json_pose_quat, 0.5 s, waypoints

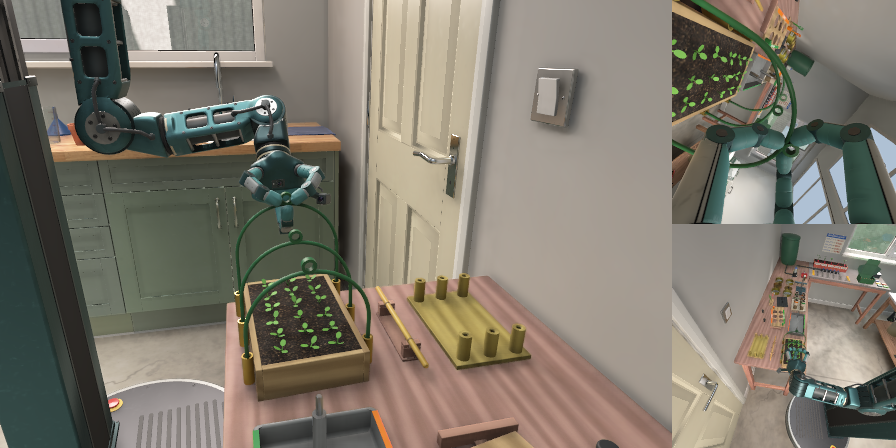R 304 -254 176, -8 -99 -11, -2 -11 99, 10, tips 0 -8 135, 14 8 135, -14 8 135. Camera 184 -836 374, 29 89 -35, 95 -31 0
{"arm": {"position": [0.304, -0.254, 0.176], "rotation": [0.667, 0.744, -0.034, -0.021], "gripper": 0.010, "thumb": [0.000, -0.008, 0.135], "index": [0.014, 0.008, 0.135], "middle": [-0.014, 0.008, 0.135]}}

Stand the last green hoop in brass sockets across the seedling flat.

{"arm": {"position": [0.304, -0.254, 0.172], "gripper": 0.000, "thumb": [0.000, -0.007, 0.135], "index": [0.006, 0.004, 0.130], "middle": [-0.006, 0.005, 0.131]}}
